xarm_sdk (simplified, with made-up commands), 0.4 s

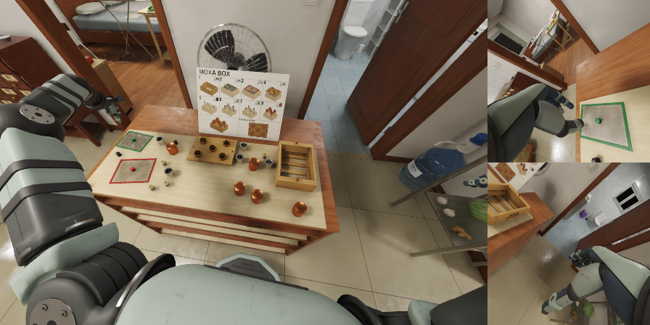R 345 -462 287, 1 0 -100, 100 -4 1, 81, tips 13 -10 103, 18 89 104, 3 90 105, -11 90 102. L 572 632 166, 0 1 -100, -80 -60 -1, 14, tips 12 -21 104, 13 -58 105, 6 -37 62, -9 -34 56. Base. Head 11 54. Camera 125 11 615, 57 11 -81, 19 -98 0
right.set_servo_cartesian([344.7, -461.8, 286.7, 179.6, 0.2, 87.6])
right.set_gripper_position(850)
right.move_thumb(12.5, -10.4, 103.3)
right.move_index(17.7, 89.0, 104.3)
right.move_middle(3.3, 89.6, 105.3)
right.move_ring(-10.5, 89.9, 102.2)
left.set_servo_cartesian([571.8, 632.3, 166.5, -179.6, 0.3, -53.0])
left.set_gripper_position(146)
left.move_thumb(12.4, -20.6, 104.3)
left.move_index(12.9, -57.6, 105.1)
left.move_middle(5.5, -36.5, 62.3)
left.move_ring(-8.6, -33.7, 55.9)
base.move(0.0, 0.0, 0.0)
head.move(10.7, 54.3)

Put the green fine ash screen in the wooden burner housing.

right.set_servo_cartesian([345.3, -455.6, 289.1, 179.6, 0.4, 87.6])
left.set_servo_cartesian([572.6, 637.8, 162.5, -179.8, 0.1, -53.0])
left.move_thumb(12.5, -20.5, 104.4)
left.move_index(12.1, -58.3, 105.3)
left.move_middle(5.5, -36.5, 62.9)
left.move_ring(-8.6, -34.4, 55.5)
base.move(3.2, 23.0, 0.0)
